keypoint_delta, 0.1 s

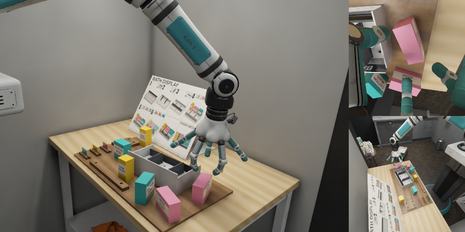R 115 389 743, -8 99 9, -17 8 -98, 81, tips 0 -49 147, 113 -37 129, 29 39 146, -28 39 147, -111 -36 131. Base. Camera 518, 1 32 95, 100 -4 0

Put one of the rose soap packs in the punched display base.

R518524488479501510485497481t500493500i500500500m504506500r496506500l498499499 B500500500
